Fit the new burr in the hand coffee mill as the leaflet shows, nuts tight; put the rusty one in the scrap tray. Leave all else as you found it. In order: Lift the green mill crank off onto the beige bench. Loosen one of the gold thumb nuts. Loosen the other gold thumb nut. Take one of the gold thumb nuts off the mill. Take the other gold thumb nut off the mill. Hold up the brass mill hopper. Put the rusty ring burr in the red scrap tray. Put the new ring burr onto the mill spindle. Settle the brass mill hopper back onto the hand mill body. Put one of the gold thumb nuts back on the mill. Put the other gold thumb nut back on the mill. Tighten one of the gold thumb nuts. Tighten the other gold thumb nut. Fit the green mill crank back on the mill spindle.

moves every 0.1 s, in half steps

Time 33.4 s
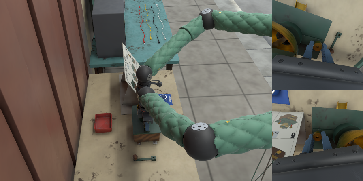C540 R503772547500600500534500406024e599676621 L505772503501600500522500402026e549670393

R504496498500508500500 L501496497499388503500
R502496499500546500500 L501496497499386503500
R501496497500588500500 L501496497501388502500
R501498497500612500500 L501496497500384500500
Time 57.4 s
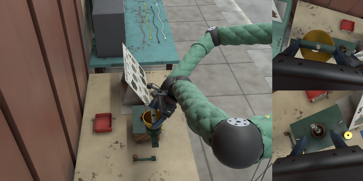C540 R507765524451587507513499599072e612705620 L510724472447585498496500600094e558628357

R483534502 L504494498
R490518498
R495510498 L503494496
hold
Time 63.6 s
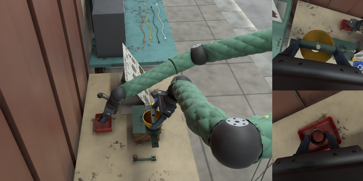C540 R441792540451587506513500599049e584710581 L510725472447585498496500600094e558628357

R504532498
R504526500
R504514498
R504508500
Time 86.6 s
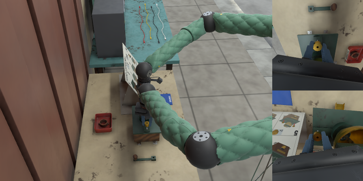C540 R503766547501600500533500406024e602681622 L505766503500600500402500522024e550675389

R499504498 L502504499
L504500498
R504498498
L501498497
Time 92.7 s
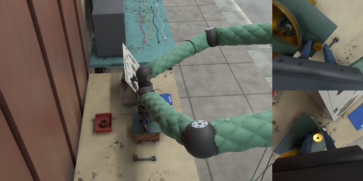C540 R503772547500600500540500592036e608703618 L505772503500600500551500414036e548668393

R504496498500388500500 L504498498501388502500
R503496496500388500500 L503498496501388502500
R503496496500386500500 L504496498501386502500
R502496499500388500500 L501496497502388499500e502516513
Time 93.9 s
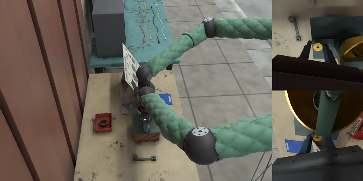C540 R503772547499600500413499451036e604690620 L505772503500600500511500599036e550673391

R504496498500386500500 L504496498501386502500e502518513
R504496498502386499500 L503496496501386502500
R502494499502386499500 L501496497500386500500
R501496497500388500500e479486486 L504498498502388499500
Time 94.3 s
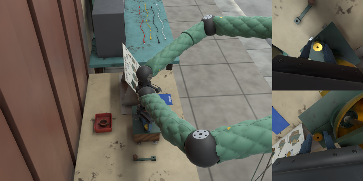C540 R503772547500600500480500402036e603686621 L505772503500600500432500574036e550675391

R501496497500388500500 L504498498503388501500
R502496499502396499500 L504498498501396502500e501516515
R503498496500432500500 L501496497500432500500
R501496497500474500500 L499494498500474500500
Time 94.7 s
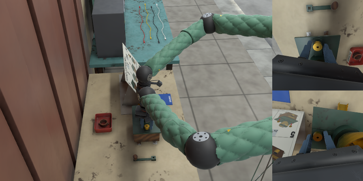C540 R503772547500600500539500408036e602683621 L505772503499600500403500522036e550677390

hold
hold
R504496498
hold
hold
L503496496
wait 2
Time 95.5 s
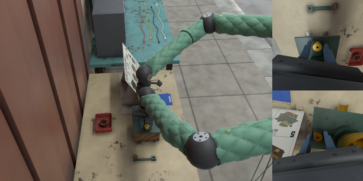C540 R503772547500600500539500408036e602683621 L505772503499600500403499522036e550677390

hold
hold
R501496497500500500476 L504498498500500500476
hold
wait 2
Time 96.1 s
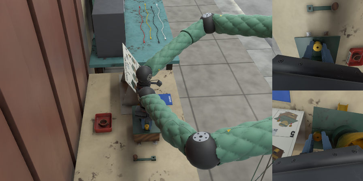C540 R503772547500600500539500408024e602683621 L505772503500600500403500522024e550677390

hold
hold
R502496499501508502500 L501496497500508500500
R502498499501546502500 L501496497500546500500
R502498499500588500500 L501496497500588500500
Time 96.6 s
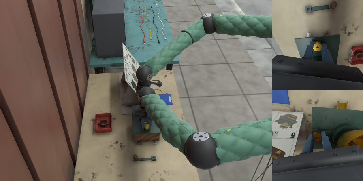C540 R503772547500600500526500403024e602683621 L505772503500600500407500536024e550677390

R504498498500610500500 L504496498500608500500
R504498498500614500500 L504496498500614500500
R504498498500612500500 L504496498498614501500
R504498498500614500500 L503496496498616501500
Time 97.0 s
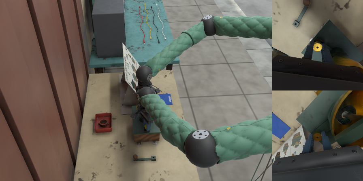C540 R503772547500600500448500415024e603687621 L505772503499600500461499592024e550675391

R504498498500616500500 L503496496497616499500e497496521
R503498496500616500500 L504496496497614499500
R503498496500612500500e495520485 L504496496498612501500
R501496497499612503500 L504496496498614501500
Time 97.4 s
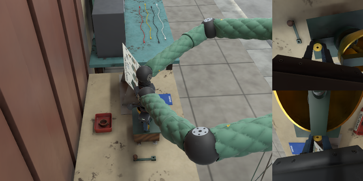C540 R503772547500600500402500482024e604690620 L505772503499600501543500590024e549672391

R501498497498614501500 L504496496497614499500
R501498497498616501500 L504496494498614501500
R501498497501612502500 L504496494498612501500
R501498497501614502500 L504496494496614502500e497496524
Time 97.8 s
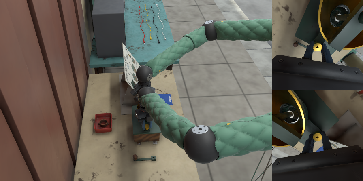C540 R503772547500600500421500562024e606694620 L505772504500600501596500528024e549671392

R501498497499612503500 L502496495496612502500
R499496498499614503500 L502496495496614502500
R499496498500614500500 L501496493498614501500
R499498498501614502500 L501496493498614501500
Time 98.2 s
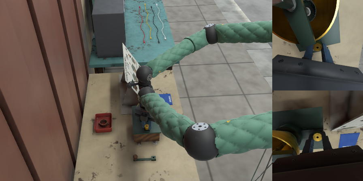C540 R503772547500600500493500600024e607699619 L505772504500600501585500447024e549669392

R499498498499612503500 L501496493496612502500
R499498498499612503500 L499496494498612501500
R500496500501614502500e495524482 L500496496498614501500
R500496500501614502500 L499496494499614503500
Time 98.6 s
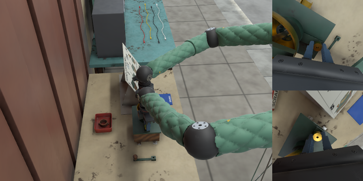C540 R503772547500600500569500572024e609704617 L505772503500600500518500402024e549669393

R500496500501614502500 L499496494499614503500e498502519
R500496500501612502500 L499496494498612501500
R500498500501612502500 L500496496498612501500
R500498500501608502500 L500496496499606503500
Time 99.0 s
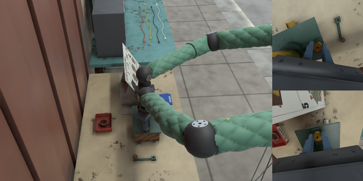C540 R503772547500600500600500496024e610710615 L505772503500600500438500422024e548667393

R500498500501566502500 L500496496499564503500
R502496499501524502512 L500496496499524503512
hold
hold
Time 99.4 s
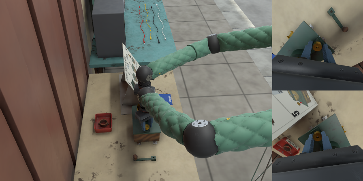C540 R503772547500600500594500467025e611712614 L505772503500600500418500443036e548667393

L502496499
hold
hold
hold
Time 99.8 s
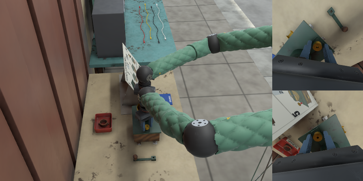C540 R503772547499600500594501467036e611712614 L505772503499600500418499443036e548667393

R501498497500452500500 L501496497500452500500
R501498497500406500500 L501496497502406499500e499510516
R502496499500388500500 L504498498502388499500
R502494499500386500500 L504496498500386500500
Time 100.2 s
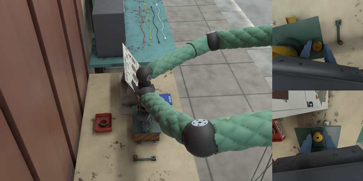C540 R503772547500600500595500531036e610709616 L505772503500600500469500405036e548666394

R502494499500388500500 L504496498500388500500
R502494499500388500500 L502496499501388502500
R503496496501388502500 L503498496501386502500
R501496497501388502500 L503498496501388502500
